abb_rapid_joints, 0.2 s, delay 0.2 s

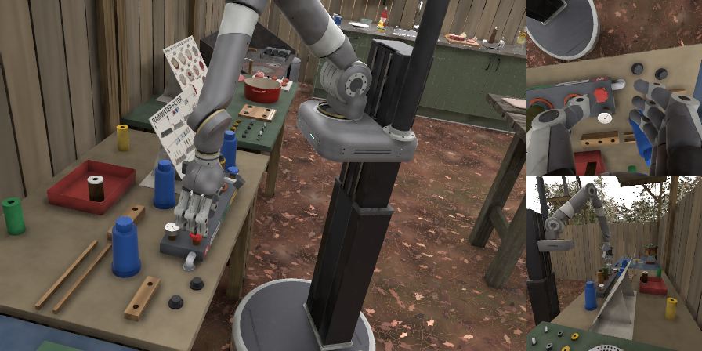R joints -7 40 23 118 -41 32 -9, 480 205 160, 1 0 -100, 57 82 1, 62, tips 0 -43 176, 30 41 178, 0 42 178, -30 41 178. Torso joints 931. Base. Camera 607 1116 813, -25 -84 -48, -97 23 12
MoveAbsJ [-6.5,40.2,22.6,118.1,-40.9,31.5,-9.4], vmax, fine, tool0;
g_MoveTo 61.7;
Set_thumb [0.0,-43.4,176.1];
Set_index [30.3,40.8,178.1];
Set_middle [0.0,41.6,178.1];
Set_ring [-30.3,40.6,178.5];
Set_torso [931.0];
Set_base [0.0,0.0,0.0];

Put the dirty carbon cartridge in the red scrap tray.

MoveAbsJ [9.1,31.5,28.8,126.6,-40.6,33.5,-22.9], vmax, fine, tool0;
g_MoveTo 62.0;
Set_thumb [0.0,-43.9,176.1];
Set_index [30.3,41.3,178.1];
Set_middle [0.0,41.9,178.0];
Set_ring [-30.3,41.1,178.5];
